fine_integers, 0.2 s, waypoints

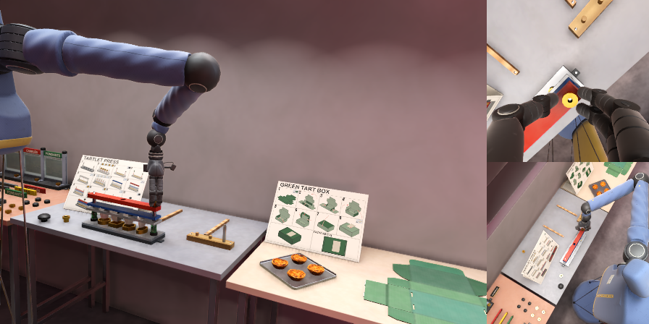R 438 -520 979, 0 0 -100, -86 -51 0, 30, tips 0 -27 177, 15 26 178, -15 26 178. Base. Camera -900 -1172 1419, 96 20 -17, 22 -97 7
43765,-52024,97885,27285,-15497,13,3015,0,-2708,17655,1517,2551,17834,-1517,2563,17809,0,0,0

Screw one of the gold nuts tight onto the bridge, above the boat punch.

43527,-51872,97885,29879,-9618,7,3075,0,-2661,17647,1517,2535,17837,-1517,2599,17808,-14,11,-1
